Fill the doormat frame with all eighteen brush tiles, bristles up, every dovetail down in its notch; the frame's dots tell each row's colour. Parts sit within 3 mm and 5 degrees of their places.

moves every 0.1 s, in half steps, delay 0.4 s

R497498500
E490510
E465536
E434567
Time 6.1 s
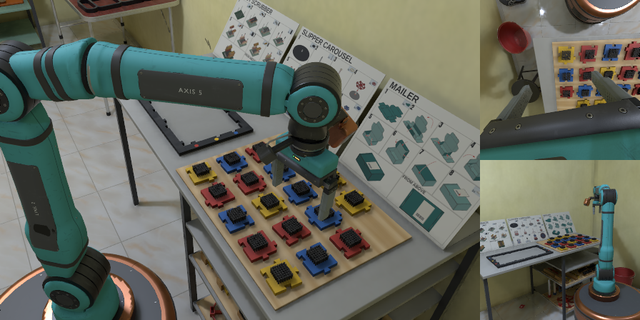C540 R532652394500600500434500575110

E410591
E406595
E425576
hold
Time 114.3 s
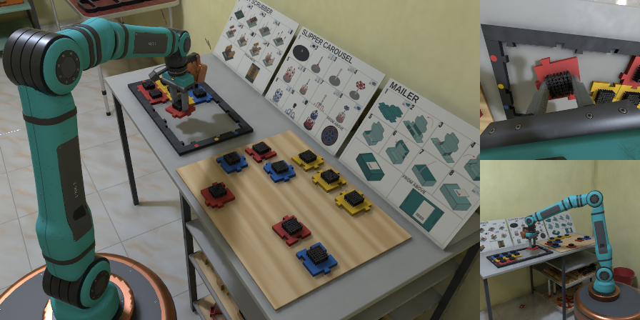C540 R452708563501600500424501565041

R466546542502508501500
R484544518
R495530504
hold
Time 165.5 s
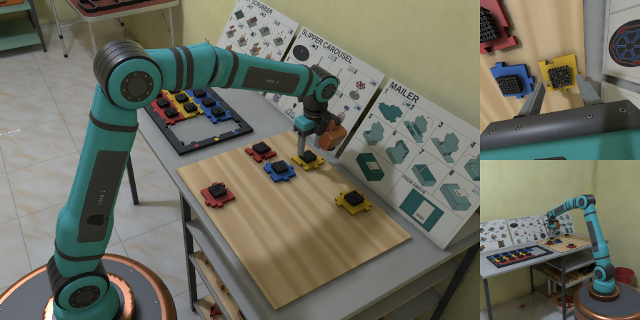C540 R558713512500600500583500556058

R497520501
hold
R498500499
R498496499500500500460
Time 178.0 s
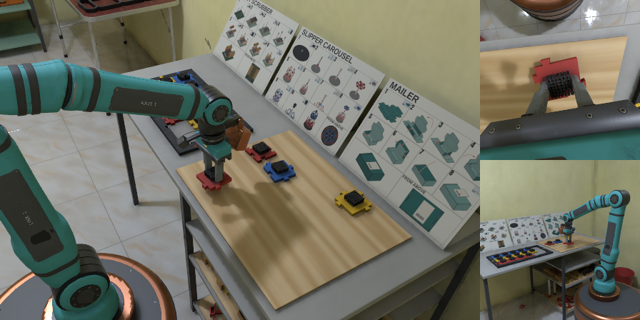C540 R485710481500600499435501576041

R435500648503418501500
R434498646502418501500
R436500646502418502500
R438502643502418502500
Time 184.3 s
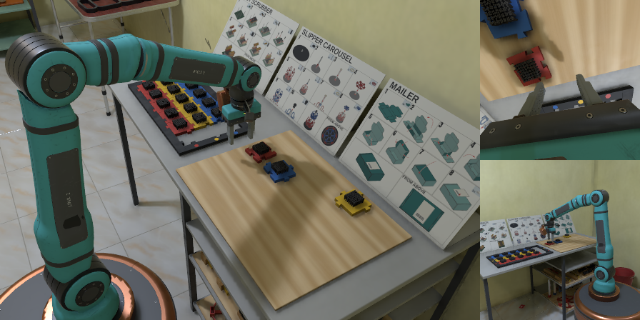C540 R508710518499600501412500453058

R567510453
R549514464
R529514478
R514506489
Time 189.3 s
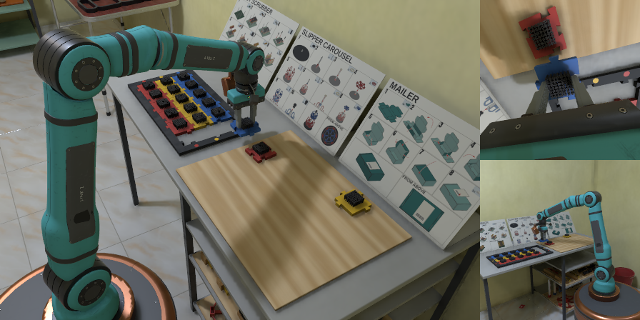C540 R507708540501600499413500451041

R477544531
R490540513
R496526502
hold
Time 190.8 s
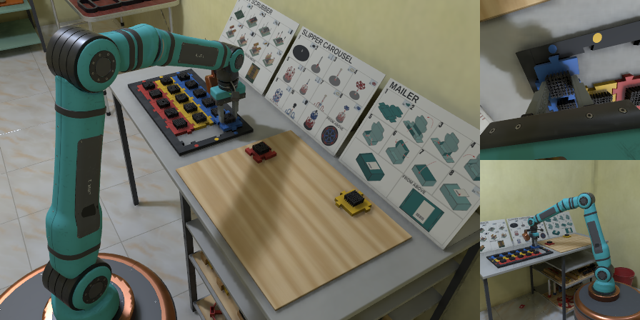C540 R494718560500600500414500449041

R499504497
R499508497
R498512499
R498512499
R498514499
R499514497
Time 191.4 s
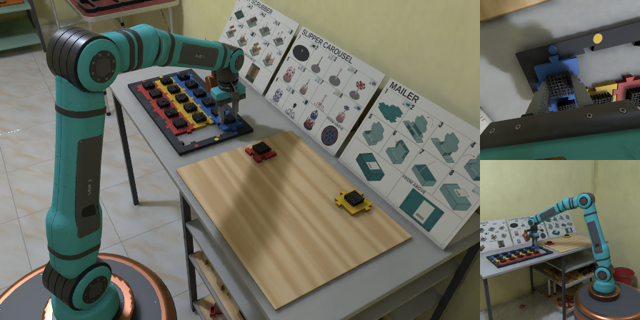C540 R494718559500600500414500449041

R499508497
hold
hold
R501500498500500500517
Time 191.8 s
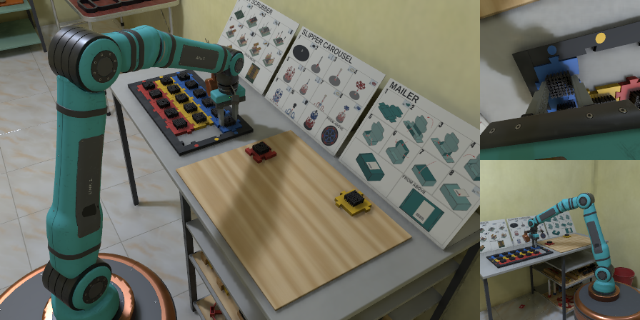C540 R494721560500600500414500449041

hold
hold
hold
R499492497
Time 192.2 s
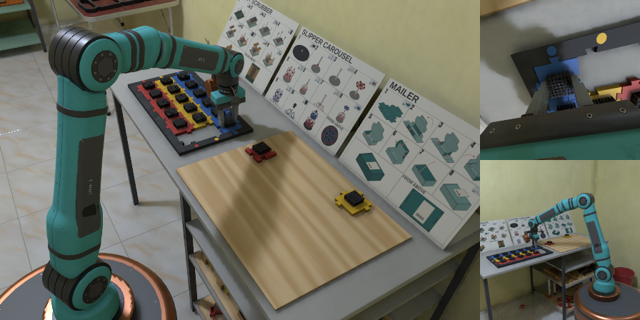C540 R494722559500600500414500450041

R499472497
R506450490
R533436464
R562438434
R589456406
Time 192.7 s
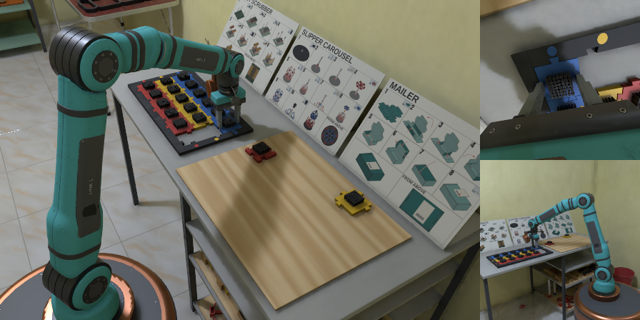C540 R494722559500600500414500450058

R605472392
R611488384
R614494379498498499500
R614498379
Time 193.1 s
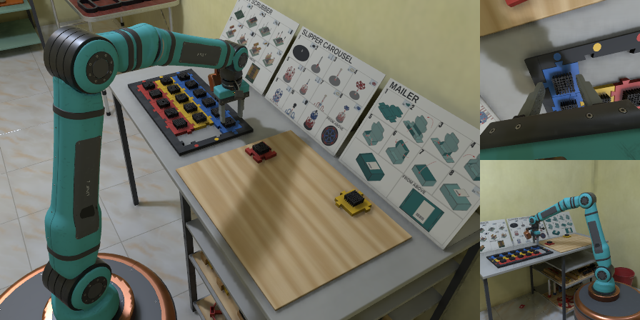C540 R499714555500600500414500450058

R615498379
R615500380
R616500380
R616500380
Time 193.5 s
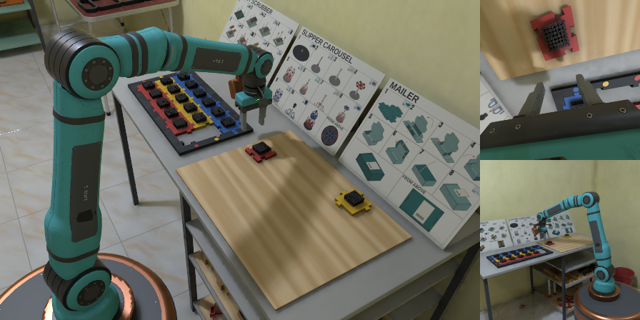C540 R517710536499600501414500449058

R615498380
R614498379
R614498379
R613498381498498499500
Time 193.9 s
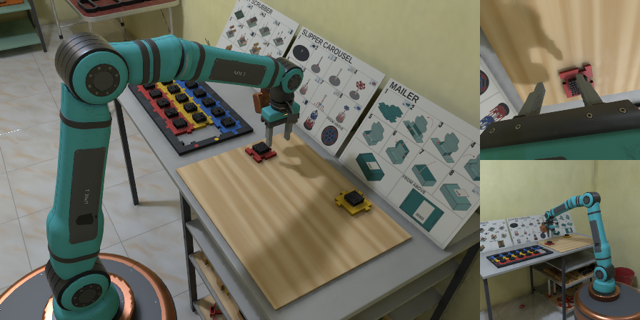C540 R534710518499600501414500449058

R612500383
R605502390
R597502402
R581504416
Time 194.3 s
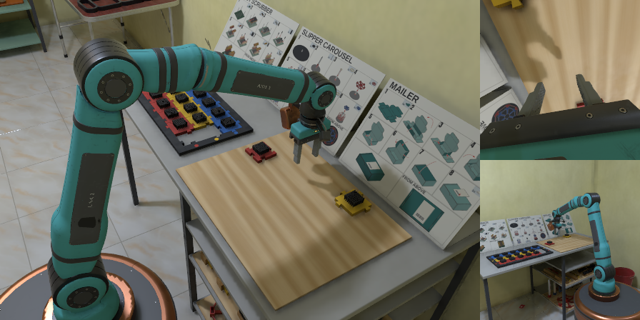C540 R556710495499600501414500449058

R566508430
R548512447
R533514464
R520510479
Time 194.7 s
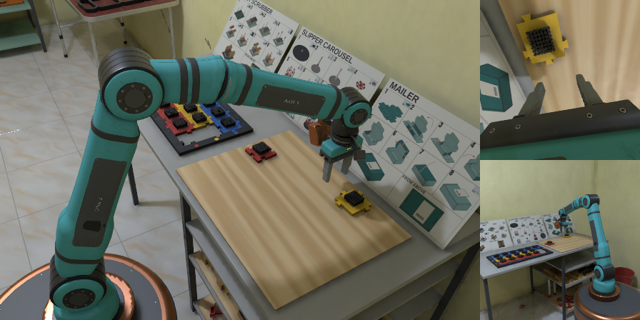C540 R573710478499600501415500448058

hold
hold
hold
hold
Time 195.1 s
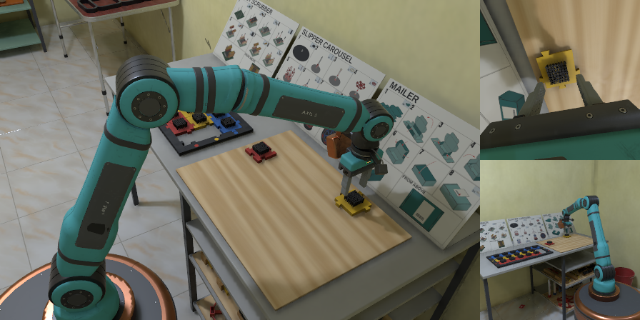C540 R585713466499600500415500448058

hold
R497496501
R496496502
R495496504
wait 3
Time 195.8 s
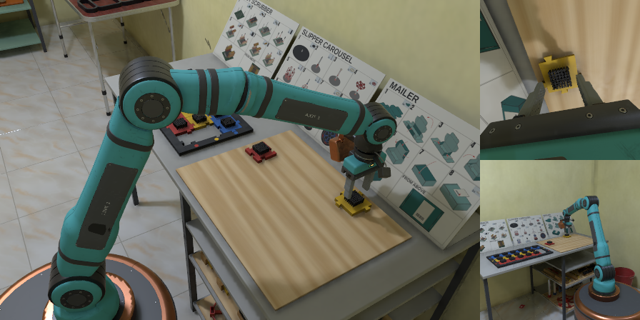C540 R586713465500600500415500448058

R497516498
R497534498
R497542501
R497536501
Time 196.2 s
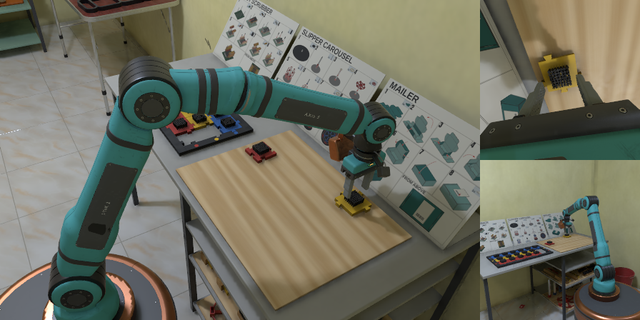C540 R586713466500600500415500448058

R497520501
hold
hold
R497496501500498500460
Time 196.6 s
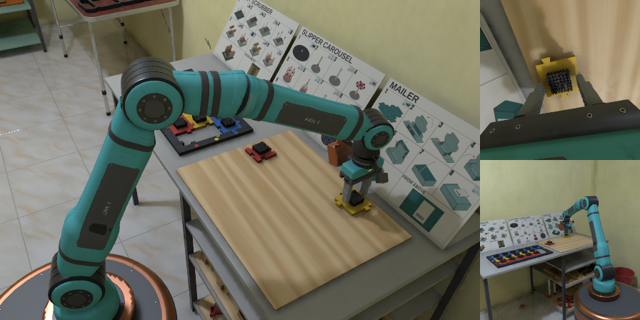C540 R586718465500600500415500448058

R497496501500498500460
R497496501500500500460
R498498499501500498460
hold
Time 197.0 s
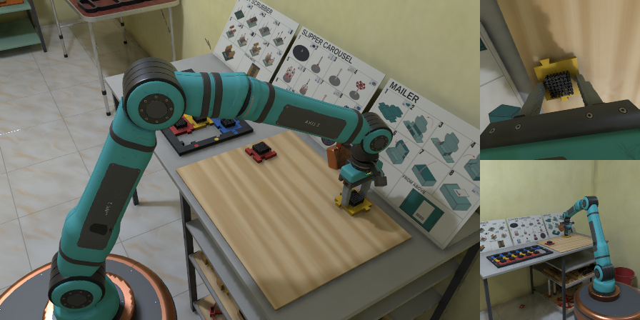C540 R586721465500600500415500448058

hold
hold
R496476502
R491452506500502500500
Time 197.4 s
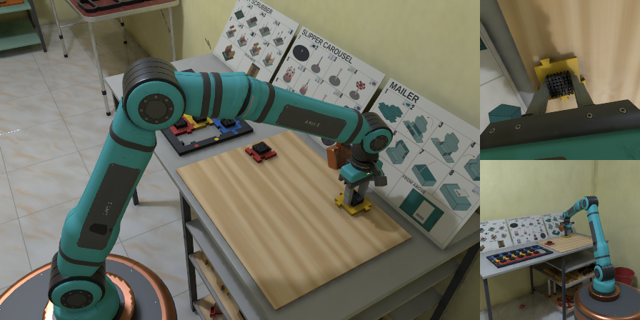C540 R586721465500600500415500448041

R465430526500510500500
R436428547500518500500
R405444574500530500500
R385462588500542500500
R376482597500550500500
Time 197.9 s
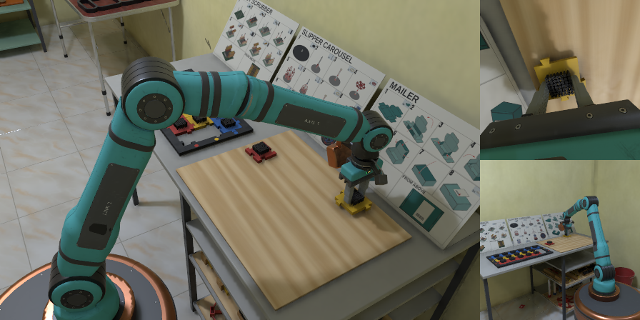C540 R586720466500600500415500447041

R373490599500556500500
R371496599502558501500
R370498599502560500500
R368498600502560500500
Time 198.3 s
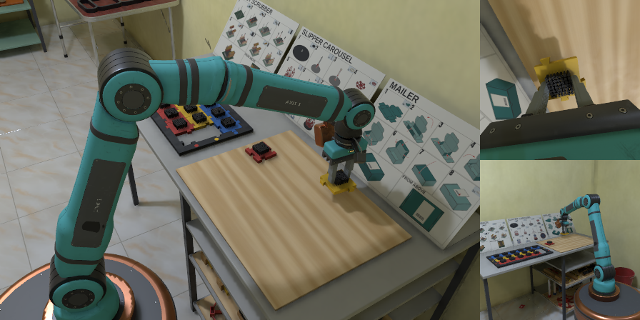C540 R572709476500600500408500462041

R369496601502562502500
R370496601502562502500
R370496600502560502500
R369498600500560500500
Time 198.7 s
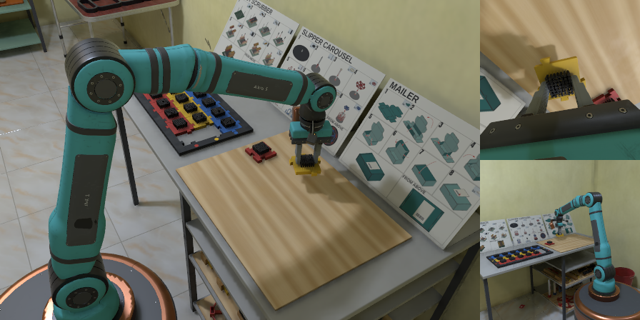C540 R551708493501600500400501495041

R371498601500560500500
R371500600501560502500
R372498600503560501500
R371498599503560501500
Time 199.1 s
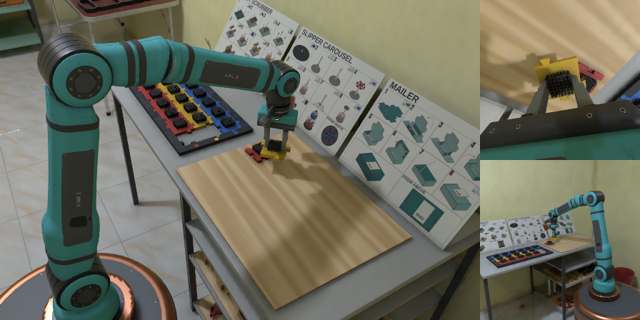C540 R531708508500600500404500526041

R373500598503556500500
R380506592501548501500
R393512581501538501500
R414524565502526501500
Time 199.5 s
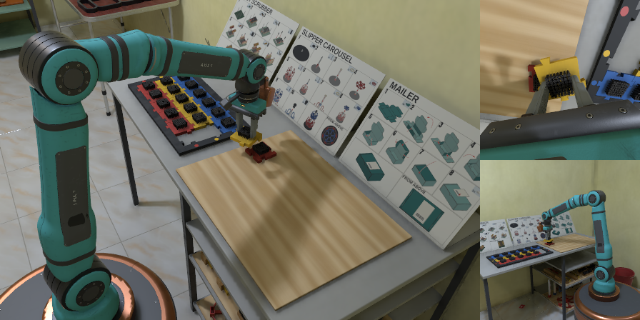C540 R507708528500600499422501562041

R437536549502514501500
R463544529
R483544513
R493528503
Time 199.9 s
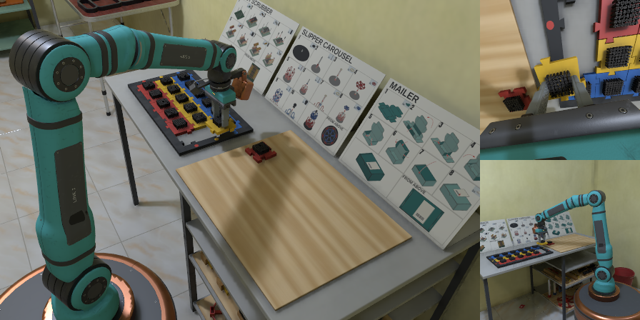C540 R486709543501600500443501582041

hold
hold
hold
hold
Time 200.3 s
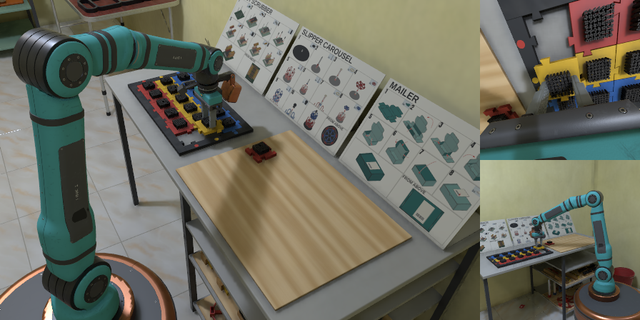C540 R478716550500600500449500586041

hold
R502498497
R503498495
hold
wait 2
